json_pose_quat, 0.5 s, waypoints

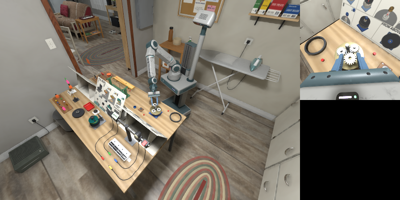R 540 273 919, 32 66 -68, 90 -43 1, 38. Base. Camera 1014 924 1811, -38 -58 -72, -84 55 -1
{"arm": {"position": [0.540, 0.273, 0.919], "rotation": [0.209, -0.775, -0.491, -0.338], "gripper": 0.038}, "base": [0.000, 0.000, 0.000]}

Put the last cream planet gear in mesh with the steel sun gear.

{"arm": {"position": [0.540, 0.274, 0.914], "rotation": [0.210, -0.775, -0.490, -0.339], "gripper": 0.028}}
